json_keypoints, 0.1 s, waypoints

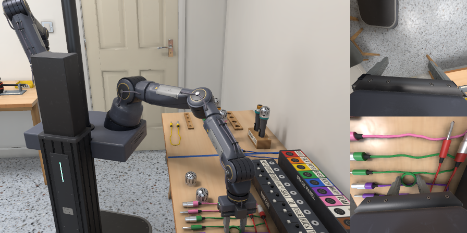R -301 -680 12, 0 0 -100, 42 -91 0, 42. L 336 426 288, 0 0 -100, 0 100 0, 110. Base. Camera -1109 -692 734, 89 23 -38, 25 -97 0
{"right": {"points": [-300.9, -680.0, 132.5, -313.8, -651.4, 12.6, -287.8, -707.7, 12.4]}, "left": {"points": [336.0, 426.5, 408.2, 335.9, 491.5, 288.2, 336.0, 361.5, 288.2]}, "base": [0.0, 0.0, 0.000]}

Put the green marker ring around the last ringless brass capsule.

{"right": {"points": [-298.5, -678.8, 149.6, -309.3, -655.6, 29.6, -287.6, -701.9, 29.6]}, "left": {"points": [335.7, 426.5, 408.3, 335.6, 491.4, 288.3, 335.6, 361.4, 288.4]}, "base": [0.2, 0.1, 0.000]}
